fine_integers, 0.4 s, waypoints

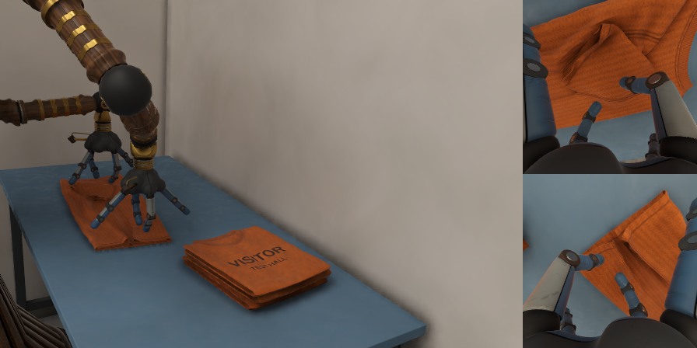R 397 -231 854, -1 0 -100, 0 100 0, 36, tips 0 -28 179, 146 0 157, 0 28 179, -147 0 157. L 407 210 868, 0 0 -100, -43 90 0, 56, tips 0 38 179, 143 0 160, 0 -38 179, -146 0 158. Base. Camera -123 -1631 1489, 53 79 -30, 84 -54 7
39675,-23123,85352,59,-31363,1,3643,0,-2829,17928,14616,2,15732,39,2773,17925,-14652,3,15714,40705,20982,86763,-6973,30629,65,5577,0,3752,17880,14348,-2,15987,-4,-3785,17868,-14564,-5,15751,0,0,0

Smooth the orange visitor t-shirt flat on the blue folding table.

43748,-23774,85364,51,-31416,14,3626,0,-2820,17929,14627,2,15722,39,2760,17927,-14649,3,15722,42676,21369,86311,-5324,30961,77,5589,0,3777,17915,14695,-2,15648,-4,-3784,17863,-14571,-5,15743,-2,0,1
